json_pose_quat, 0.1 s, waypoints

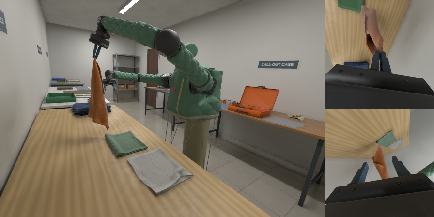R 622 -379 1089, 20 80 -57, -91 37 20, 68. L 787 -76 1332, 30 -8 -95, 95 2 30, 5. Base. Camera 982 1010 1264, -55 -80 -24, -83 55 6
{"right": {"position": [0.622, -0.379, 1.089], "rotation": [0.328, -0.456, 0.759, 0.327], "gripper": 0.068}, "left": {"position": [0.787, -0.076, 1.332], "rotation": [0.134, 0.697, 0.700, 0.079], "gripper": 0.005}, "base": [0.000, 0.000, 0.000]}

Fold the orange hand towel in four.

{"right": {"position": [0.621, -0.381, 1.089]}, "left": {"position": [0.786, -0.077, 1.333], "rotation": [0.134, 0.698, 0.699, 0.079], "gripper": 0.000}}
